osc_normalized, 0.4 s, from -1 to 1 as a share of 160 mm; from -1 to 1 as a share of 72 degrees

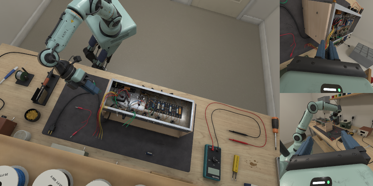R 319 -81 333, -20 98 -7, 97 20 9, 94. L 255 606 208, -46 59 -66, -47 47 75, 15. Camera 316 930 906, -31 -28 -91, -85 52 13

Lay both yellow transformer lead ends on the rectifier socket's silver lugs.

[0.000, 0.000, 0.000, 0.000, 0.000, 0.000, -1.00, -0.062, 0.067, -0.061, 0.000, 0.000, 0.000, 0.68]
